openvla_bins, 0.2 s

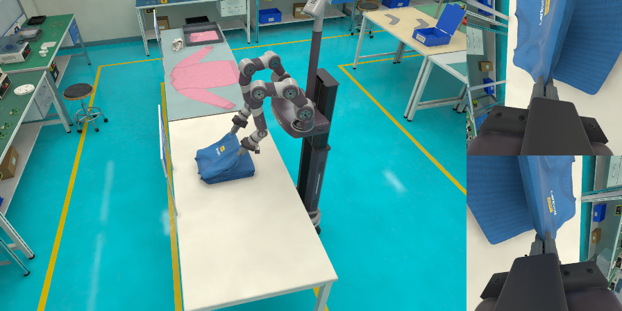R -6 -150 2219, -52 78 36, -80 -30 -52, 8. L 41 -10 2056, -58 60 55, 80 30 52, 8. Base. Camera 1536, -4 -75 -66

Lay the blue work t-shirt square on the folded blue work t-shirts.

139 136 139 126 123 131 16 139 136 138 129 125 134 18 128 128 128
